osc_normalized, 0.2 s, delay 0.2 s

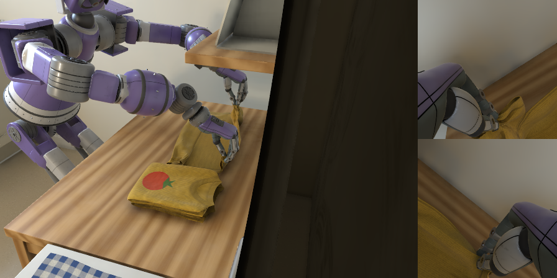R 667 -87 50, 17 4 -98, 96 22 17, 0, tips 16 39 125, 22 52 126, 4 48 126, -12 47 121. L 604 175 114, 17 2 -99, -97 -14 -17, 0, tips 16 -39 125, 22 -50 126, 7 -49 126, -12 -46 122. Base. Camera 939 -919 592, -32 81 -49, 92 39 3

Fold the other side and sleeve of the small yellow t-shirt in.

[-0.030, -0.005, -0.006, 0.007, -0.037, -0.001, 1.00, 0.000, 0.000, 0.000, 0.000, 0.000, 0.000, 0.000, 0.000, 0.000, 0.000, 0.000, 0.000, -0.114, -0.027, -0.030, 0.014, -0.035, 0.167, 1.00, 0.000, 0.000, 0.000, 0.000, 0.000, 0.000, 0.000, 0.000, 0.000, 0.000, 0.000, 0.000, 0.000, 0.000, 0.000]
